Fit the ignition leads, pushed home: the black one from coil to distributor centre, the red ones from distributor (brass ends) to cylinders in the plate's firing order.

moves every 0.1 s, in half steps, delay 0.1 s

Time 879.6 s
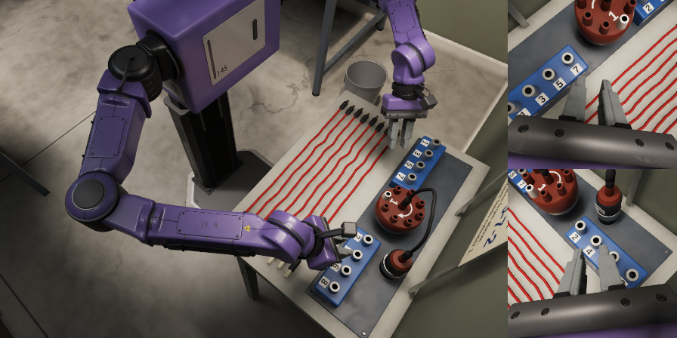C560 R541681301559579515527498404021e425635309 L586681367499588452400502506021e587641478

R429532500459448591500 L537530582584556484500
R430538498452450588500 L539538583581556478500
R431544496448450583500 L539544583577554472500
R437550495446454573500 L539552578570550468500
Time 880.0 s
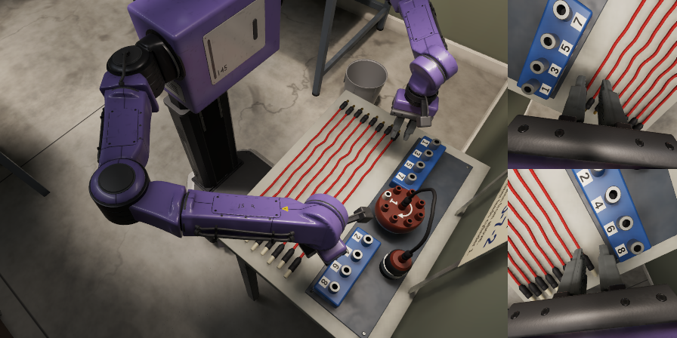C560 R530687301511599506554499416021e440624309 L591687380499600496407501537021e589631467

R442556493447458562500 L535556569563546468500
R453558495452466549500 L530558558550538471500
R462558495461474538500 L523558545539530476500
R476550498473482524500 L515550531524520481500
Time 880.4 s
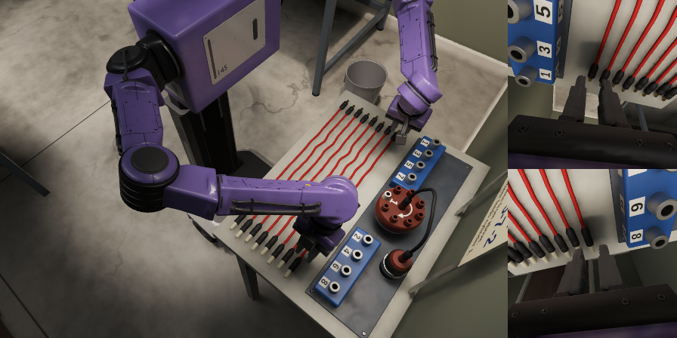C560 R521696301479595478572500430021e452618312 L597696391519595526419500559021e588625459

R487538499 L508538518515512490500
R494522499 L502522508
L501510503
R498504499
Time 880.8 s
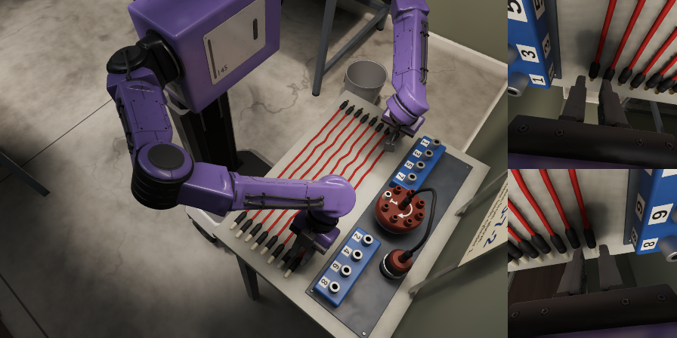C560 R519702301473591468576500435021e457619313 L598702394527591532424500565021e587626456

R500500500499500502500
hold
hold
R500500500 L500500500
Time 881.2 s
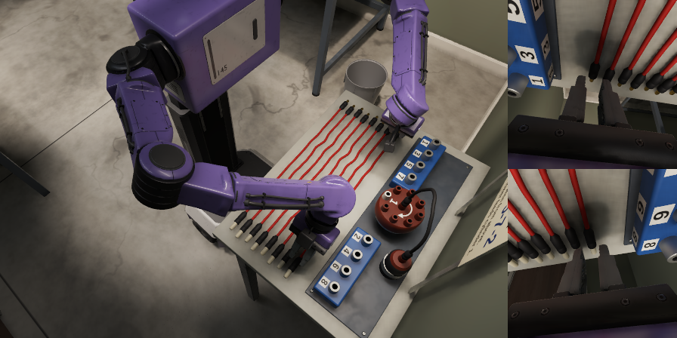C560 R519702301472591468576500435021e457619313 L598702394527591532424499565021e587626455

R498504499 L500504500
R496512498 L501512503
R496526495 L504526505
R495540493 L507540508
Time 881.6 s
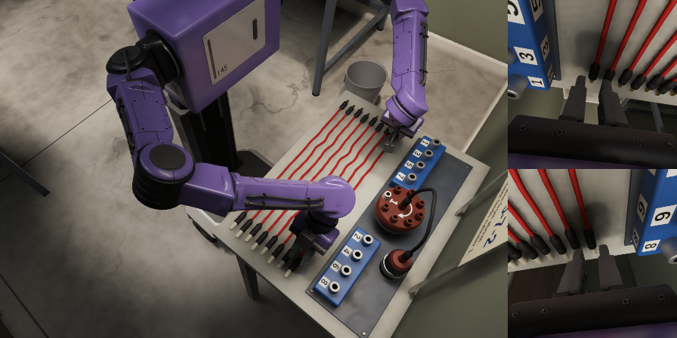C560 R519703301472591468576500435021e458619313 L598703394527591532424499565021e587626455

R493546492 L510548510
R491544491 L509546512
R493536492 L509536509
R492526493 L505526507
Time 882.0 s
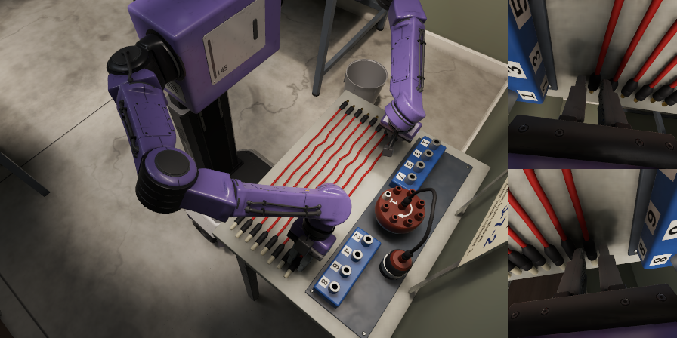C560 R518710299472590468576500435021e458623313 L600710395527591533424499565021e587629456

R496514495 L504514505
Le501512507
hold
hold
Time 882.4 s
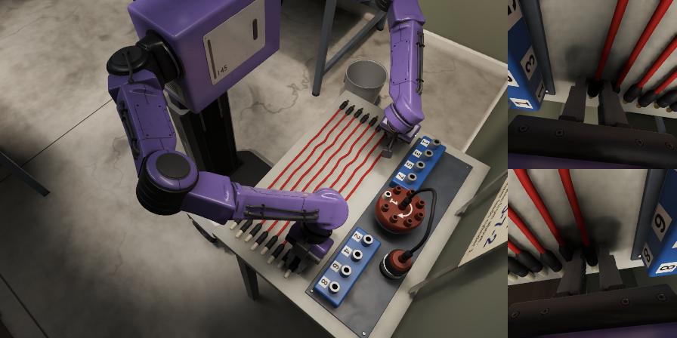C560 R517713299472591468576500435021e458624313 L601713396527591532424499565021e587631456

R500500500
hold
R500500500500500500479 L498500499501498498479
hold
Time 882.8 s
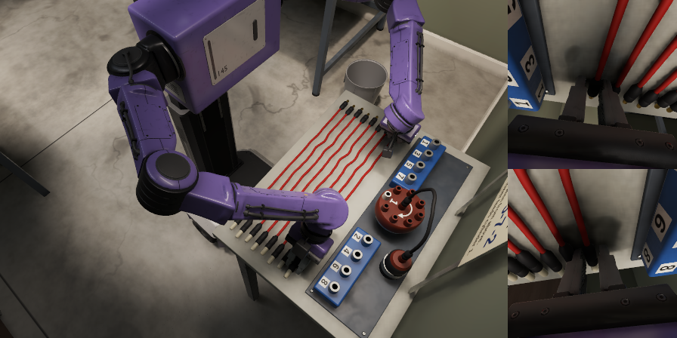C560 R517713299472591468576500435021e458625313 L601713396527591532424500565018e588632456

hold
hold
R500498500501500498500 L500498500499500502500
R502490501505500496500 L500490500495500504500
R502476501509500491500 L498476499489500508500
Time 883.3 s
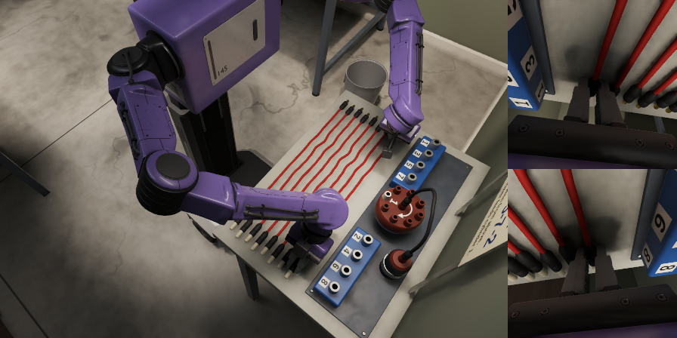C560 R517713298472591468576500435014e458625313 L601713396527590533423500564014e587632456

R504456505524500481500 L497456494476500519500
R507438508539500467500 L494438490459500532500
R513424514558502452500 L492424482442500548500
R517418519571502441500 L491418475429500559500
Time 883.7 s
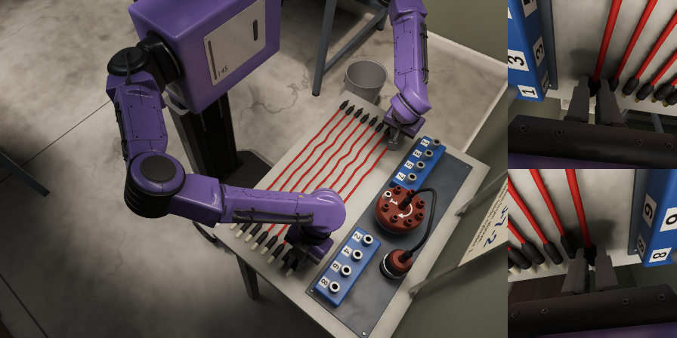C560 R517709299478594475576500435014e451623311 L600709396522594526423500564014e589631463

R522416521578504433500 L491416467420498566500
R524416522581508428500 L493416462415496567500
R529416523582512426500 L495416456413494566500
R531416522580518425500 L495416447413492566500
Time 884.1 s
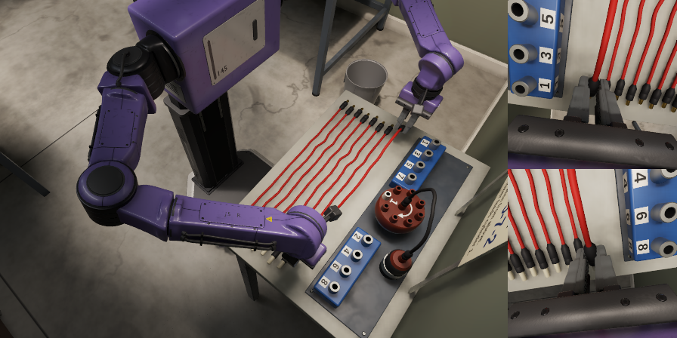C560 R521695303514598517575500434014e432626308 L598694391485598484423499564014e588633481

R532418520574528424500 L494416433415488563500
R529422514566540426500 L495420417418482558500
R522434501550560434500 L496432400431474547500
R515450490534578446500 L496446383445466534500e496552475
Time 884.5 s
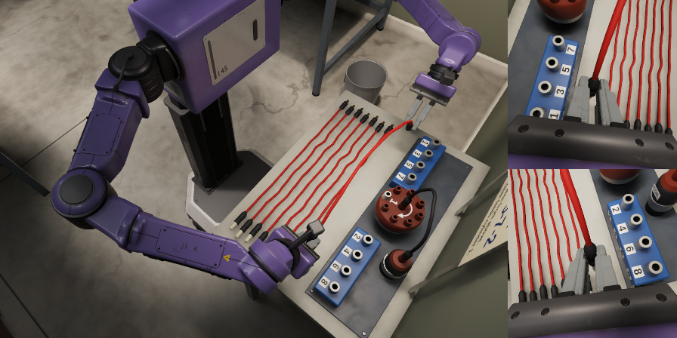C560 R526682306554569547566499425014e418633310 L597681381457570443420500560014e586638489

R505474478521588461500 L497464373462462523500e499548456
R498494470511590476500 L496476370476462514500e502538442
R498508470506578485500 L496486379484466507500e504524438
R505512475503558490500 L496494400492474502500
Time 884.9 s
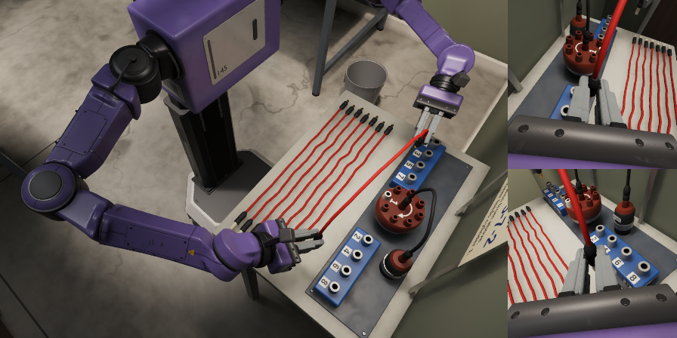C560 R528676303585547523527499404014e402634315 L596674362460546420411500545014e586645483

R511514481501540494500 L496500420497482501500
R513514484502530496500 L495504434499486502500
R514516487501524498500 L495504438500490500500
R514516487501522498500 L494504440500490500500
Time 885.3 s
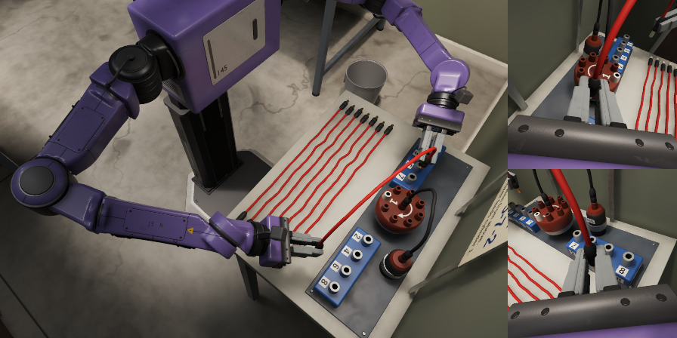C560 R529678299590543499499499400014e400632316 L596673348470543415406500534014e586647474

R528518481501522498500 L492508427500490500500
R556524474501520498500 L488512406500490500500
R572528469501518498500 L485518398
R580528471 L482522404
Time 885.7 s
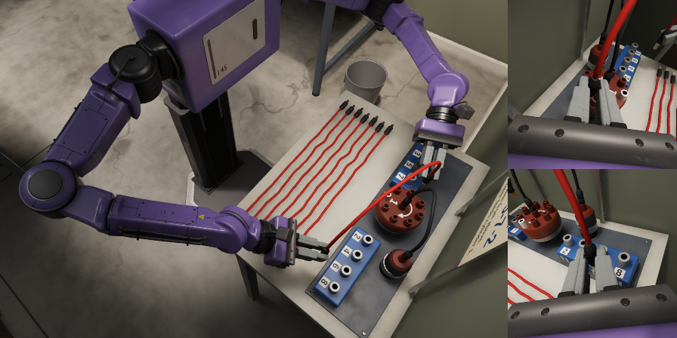C560 R533681297590543488487500401014e404634314 L594674337474542413404500529014e586647465

R567524478 L487522424
R548516488 L489516450
R528508495 L492510473
L493504487
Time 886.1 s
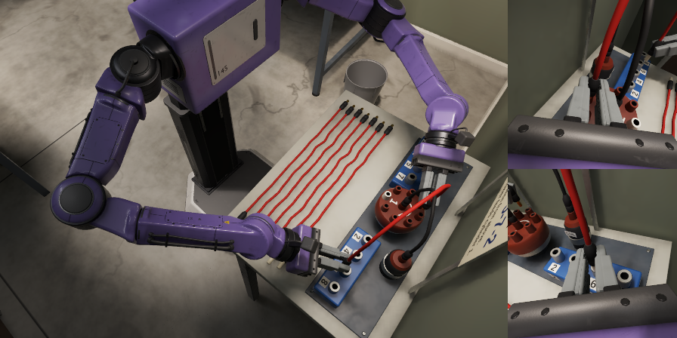C560 R543685293589542484482501402014e415640311 L592677324475543413404500527014e583649452

hold
hold
hold
hold
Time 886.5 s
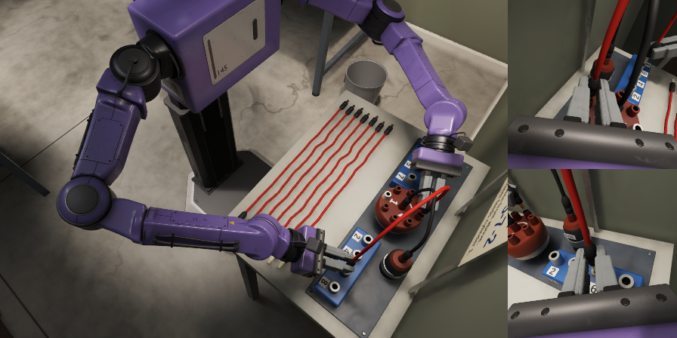C560 R546686292589542484482500402014e416641311 L591678321476543413404500527014e582649450

hold
R500506500 L500504500
R501512498 L500510500
R501522498
R501526498 L502508501
R500526500 L502510501
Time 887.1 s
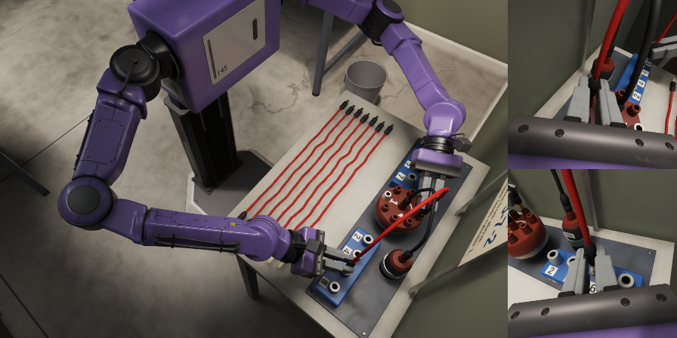C560 R546688292589542484482500402014e417642311 L591679321476543413404500527014e582650450

R500528500 L502520501
R502540496502502505500 L502538496504500500500
R504558493505502512500 L506556494509500500500
R506568489506502515500 L507564492512500502500
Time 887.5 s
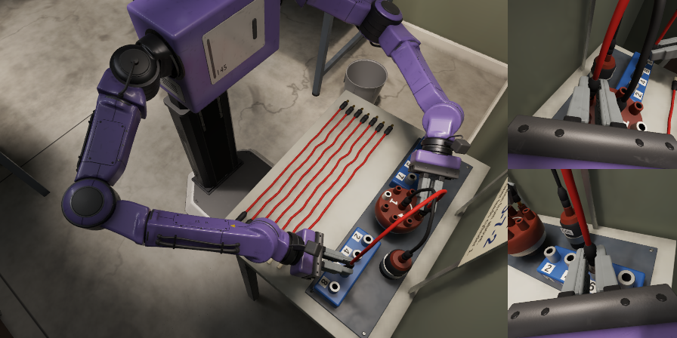C560 R546690292590541484482500402014e417644312 L591681321476542413404500527014e582651449

R506568489506502515500 L508564490
R506570489 L508562490512500502500
R506564489507502513500 L508556490512500502500
R503528495503500506500 L505528496509500500500
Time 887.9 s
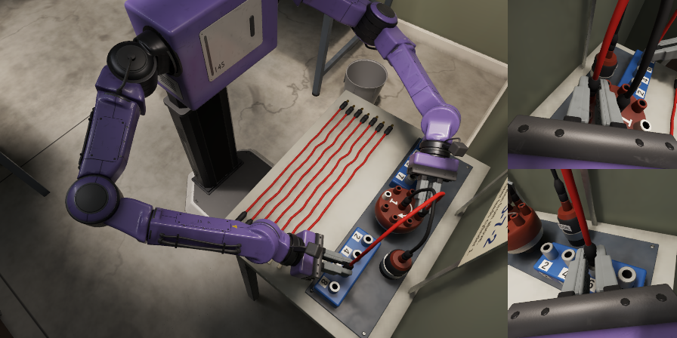C560 R546693292589542484482500402014e420644311 L591683321476542413404500526014e580653446

R500500500500500500500 L500502500503500499500
R500494500 L500494500
R500492500
L499494502501500498500
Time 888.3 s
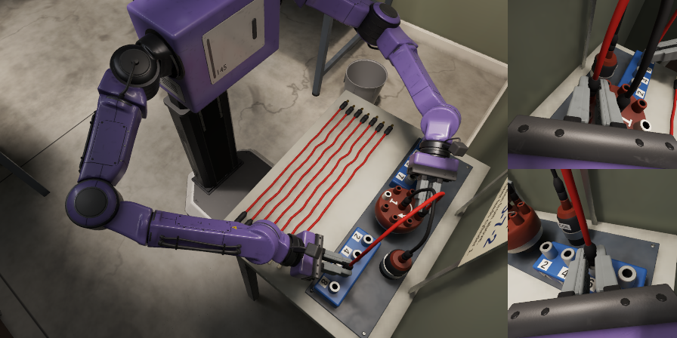C560 R546694292589542484482500402014e418645312 L591683321476542412404499527014e581652449

hold
hold
hold
R499498502 L499498502500500500500
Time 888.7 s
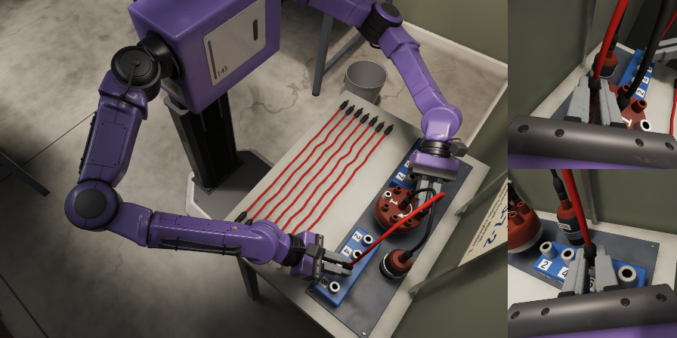C560 R546694292589543484482500402014e417645312 L591683321476543413404500527014e582652450

hold
hold
hold
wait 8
R499498502500500500510 L499498502500500500510
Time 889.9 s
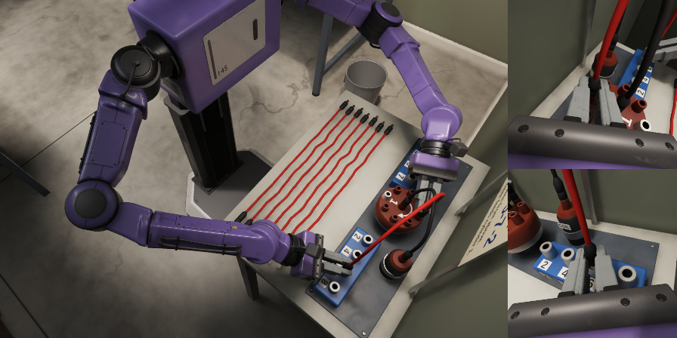C560 R546694292589543484482500402014e418645312 L591683321476543413404500527014e582651449

R499498502500500500507 L499498502500500500507
hold
hold
hold
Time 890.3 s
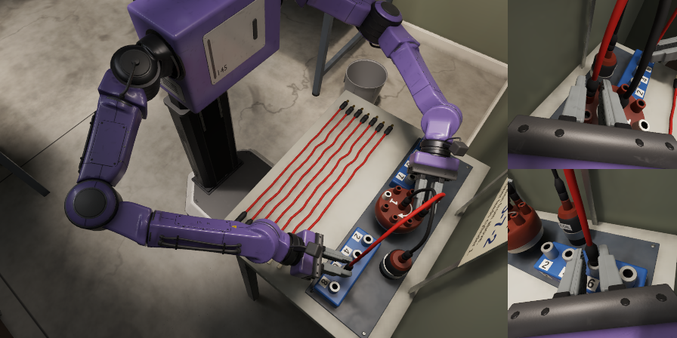C560 R546693292589543484482500402021e418645312 L591683321476543413404500527021e582651449

R491496500 L502498508
R478490502 L506492522498500499500
R454482509500498500500 L512484548500500500500
R431476513500496504500 L517476573503500499500
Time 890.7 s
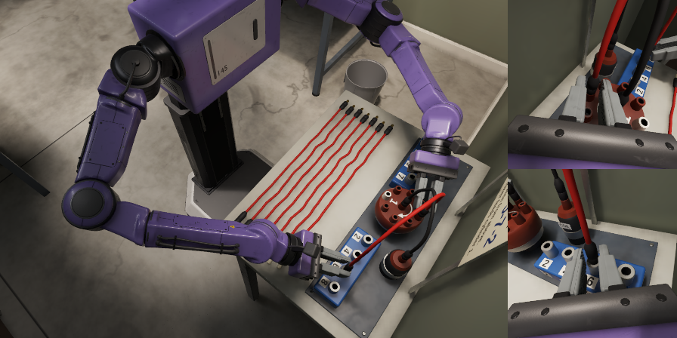C560 R545693292589543484482500402021e416644312 L592683322476543413404500527021e582651451

R422472517500490512500 L520474593511504497500
R420474517502486522500e444420506 L517476603519506494500
R424474518502482529500e452426508 L515482606529510493500
R435482519503472545500 L509490612543514487500
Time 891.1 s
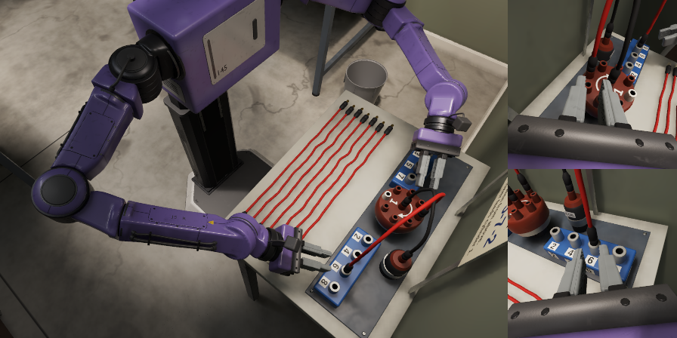C560 R532688295586549488486499401021e407635313 L595679337476549416404500528021e586647462

R445486525503460561500 L506498617559518480500
R459490530500448575500 L502508622571520475500
R468494530494442581500 L500516621578522470500
R474500527488442585500 L499524618580522466500
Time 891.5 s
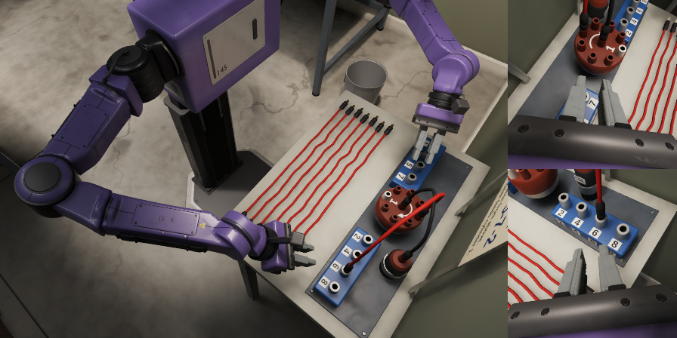C560 R524686298567574504507499400021e406627313 L596678356475574437407501537021e588636471

R478506524481442585500 L499526614581524465500
R479510522473444583500 L497530613580524462500
R478514520465444581500 L497534613578522458500
R479520518459446575500 L496542612574522456500
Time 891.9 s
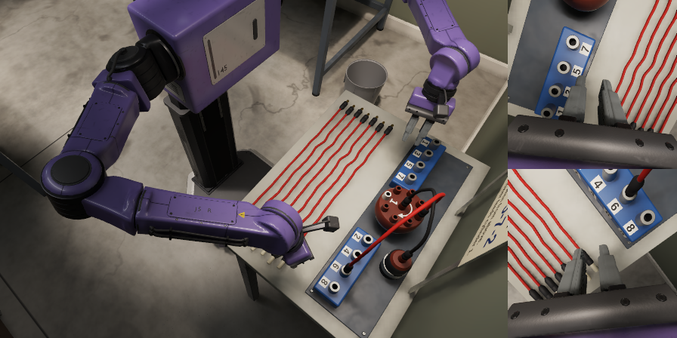C560 R520688302525596510539499408021e423618309 L595683374487596477413500549021e589624470

R479528518454446571500 L497548610572522455500
R481536514454450564500 L497554601567520457500
R482544513456456556500 L499558589559518459500
R486548508463464543500 L500560571546516466500
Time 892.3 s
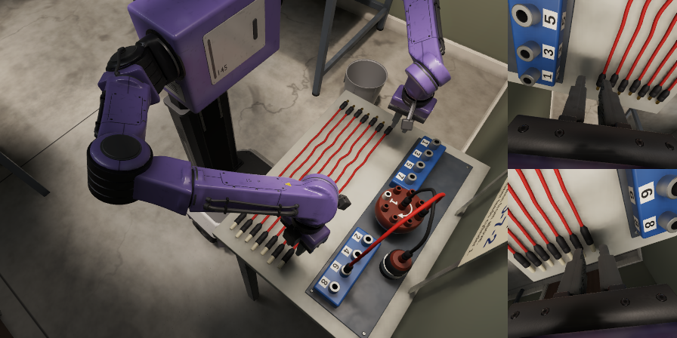C560 R517693305487598488564499423021e443609311 L595691391511598514419500559021e588616465

R489550508469472531500 L500558555535512474500
R493544505480482519500 L499550536523508483500
R495534504488490509500 L497538521
R496522503 L499522511507502495500
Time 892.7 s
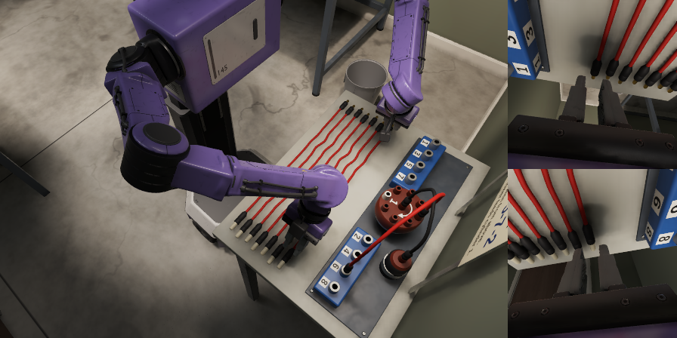C560 R515700306473591470575500434021e457608315 L595700399526592531423500564021e587615459

hold
hold
hold
L500500500
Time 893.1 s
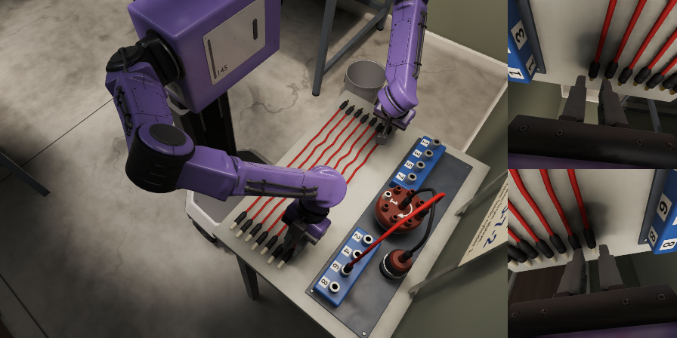C560 R515702306473591468576500435021e459609316 L595702400527590533424500565021e587616457

hold
R500502500 L500504500
R499510497 L502512501e503514504
R497522496 L504522502
R495536493 L506536506
R495544493 L507546508
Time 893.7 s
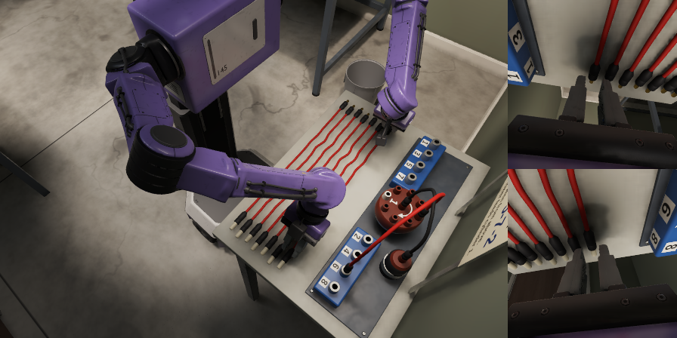C560 R515704306473591468576500435021e459610316 L595704400527590533424500564021e587618457

R493546492 L509546509
R493540492 L507540508
R493528492 L505528507
R494516494 L503518506
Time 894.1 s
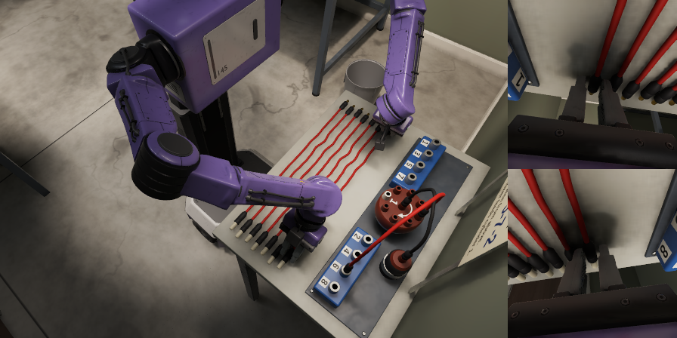C560 R514711305472591468576500435021e460614315 L596711401527590533423500564021e588621457

hold
hold
R500502500
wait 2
R500500500500500500479 L500500500500500500479
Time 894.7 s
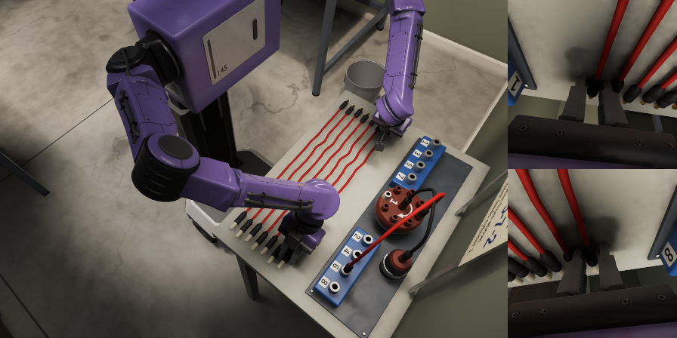C560 R513713304473591468576500435021e460615315 L597713402527590533424500564021e588623457

hold
hold
hold
hold
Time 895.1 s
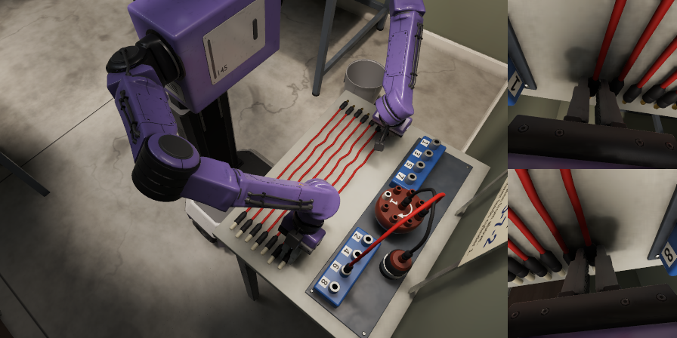C560 R513713304472591468576500435014e460615315 L597713402527590533424500564014e588623457

Re492516493
Re487524491
R500496500501500498500e477522487 L500496500499500502500
R500486500505500496500e474512488 L498486499495500504500
R504470502513500489500 L499470497487500511500
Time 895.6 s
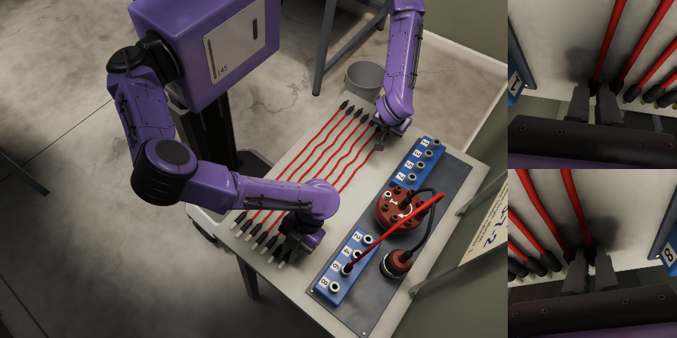C560 R513713304473591468576500435014e458617314 L597713402527591533424500564014e588623457

R506450506526500478500 L497452494472500521500
R509436509542500466500 L493436492456498535500
R513426514558502452500 L487426486442498548500
R516422516568502442500 L485422482430496557500
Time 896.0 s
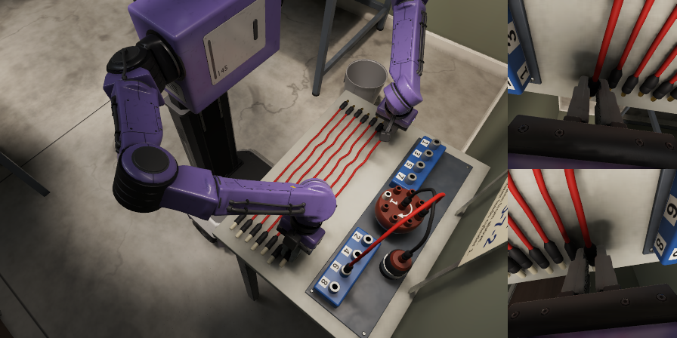C560 R514708305479595476576500435014e448617311 L596708401521595525424500565014e589621467

R521420516574504436500 L485420478423494561500
R525420516576506432500 L485422473418492562500
R531422519577510430500 L484422471416488561500
R540422527575516430500 L485422469415482558500
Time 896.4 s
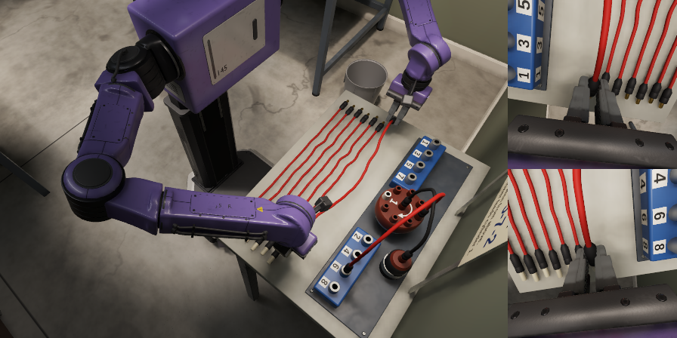C560 R517694308515597517575500433014e428621309 L593694398486597483422500563014e587624488

R552424538571522429500 L487424470417472555500
R567428553563532432500 L492428473422460546500
R587438571550544438500 L498438478430444537500
R600450587537552450500 L503450486443434526500
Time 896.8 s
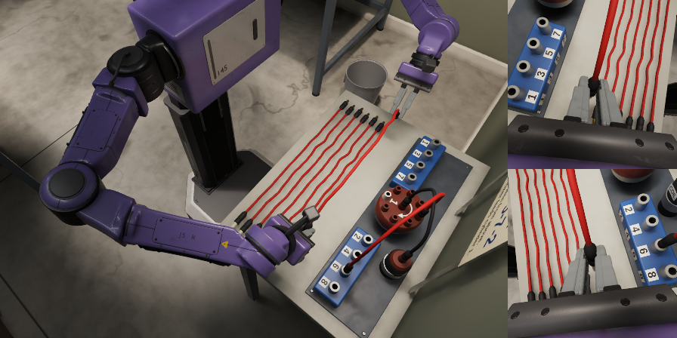C560 R523684312547576545569500428014e416628310 L591684394465576445416501555014e581629503

R606466595524556465500 L507466495458430514500
R601478594516554475500e531504494 L511478501473434508500
R582486579511542483500 L510486503484448505500
R560492561507530488500 L506492501490464501500
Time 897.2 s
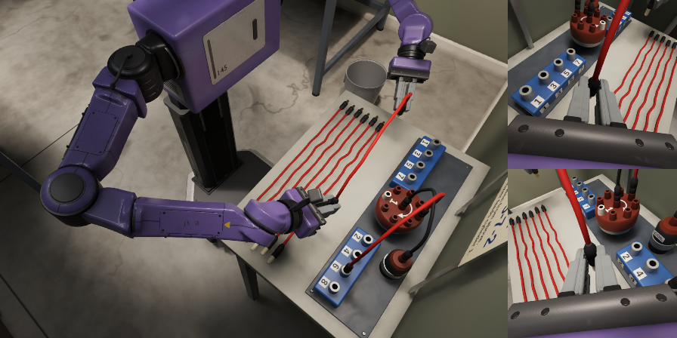C560 R539676325576551539546499411014e416631310 L591676391481550416403501522014e573629516

R542496544504520493500 L504494500495476502500
R531500535502514496500e544454495 L503496499497480501500
R527500531501512498500e534482496 L504498500497482501500
R526500532501510498500 L504496502498484499500
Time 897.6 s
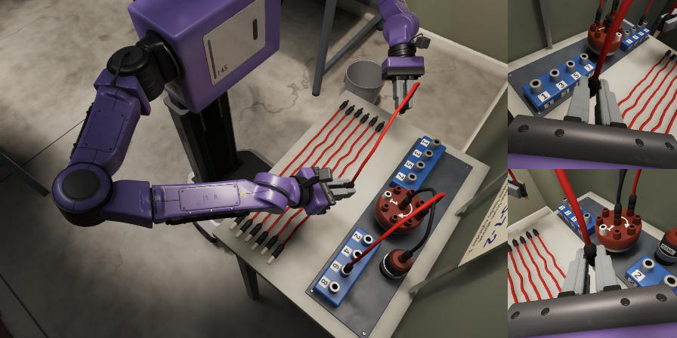C560 R549675334586545526529499404014e423626309 L593674392500545411400500500014e570629519

R528500529501512498500 L504498502498484499500
R528500524501514498500 L504496502498484499500
R530500524502516496500 L504498500497482501500
R539502533502518496500 L504498502497480501500
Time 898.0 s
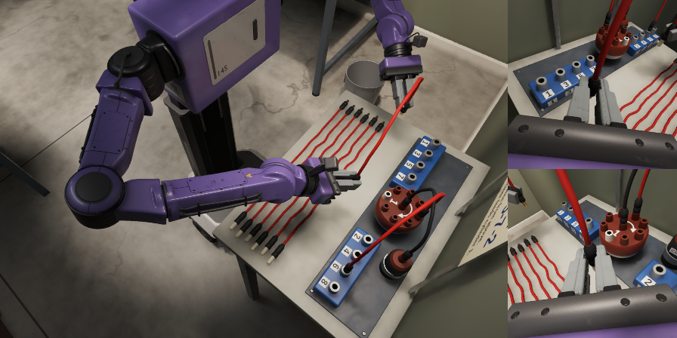C560 R553675339587545522524500403014e427630308 L593674392507544411400500492014e569629520

R551504544502522496500 L505498503498474499500
R559504551499524497500 L507496504498470499500
R568506555499528497500 L511494504498466499500
R585510570499532497500 L516492504498460499500
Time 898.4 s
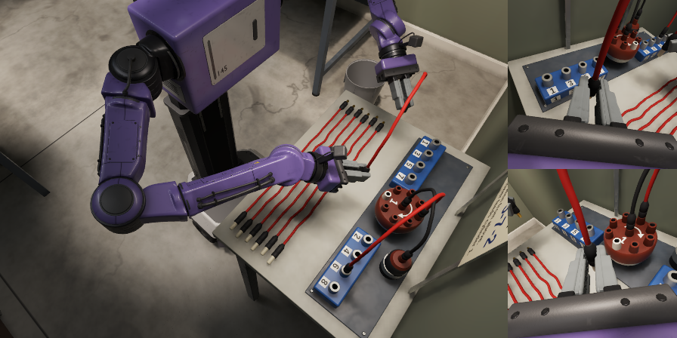C560 R561676345589544512513500401014e434641310 L594674392519544412402500478014e569629521

R608518582499536497500 L518492505496456498500
R627524584499536497500 L520492504496454498500
R637528575499534497500e660552595 L522492505496458498500
R632530554498526499500 L519492503498468499500
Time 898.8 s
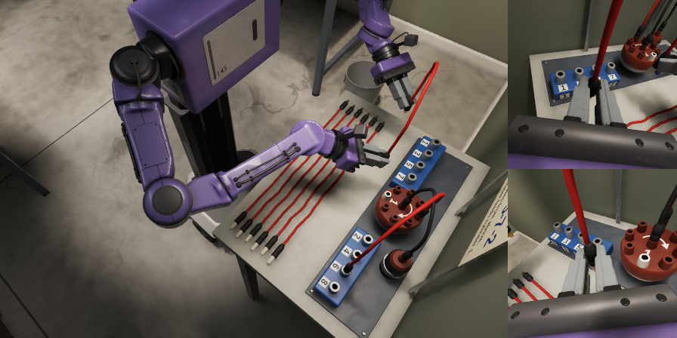C560 R577679356590543496495500400014e455651316 L596673393539543419410500457014e570630519

R620528531500518500500 L512494502498478499500
R599526511500510500500 L507496499500488500500
R580522500 L504496497
R557518495 L502498496
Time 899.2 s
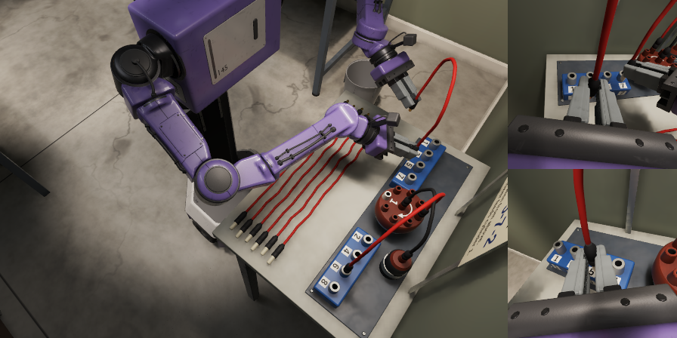C560 R597683363589542484483501402014e475656330 L599672394551542425417500444014e573630516

R537514495
R521508495
R508504498
hold
